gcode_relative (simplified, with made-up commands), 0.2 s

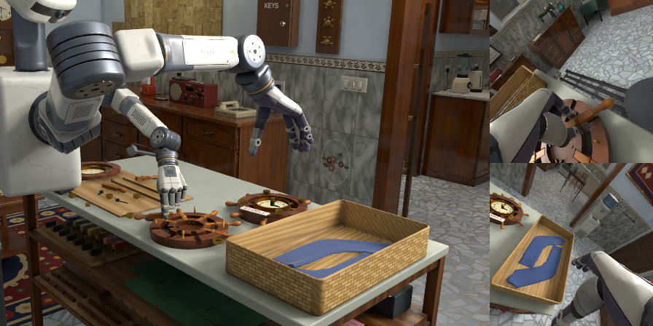R 435 -449 353, 0 0 -100, 100 0 0, 96, tips 15 -12 123, 21 106 124, 4 106 125, -13 107 122, -28 104 102. L 391 0 69, -4 -1 -100, 25 97 -2, 3, tips 16 -34 124, 16 -58 125, 7 -45 63, -10 -43 56, -22 -42 51. Base. Camera -231 -1323 599, 54 80 -25, 83 -55 3

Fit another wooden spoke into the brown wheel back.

T2 G91 G1 X0.6 Y1.3 Z-5.6 A4.0 B-1.4 C0.5 S0.1
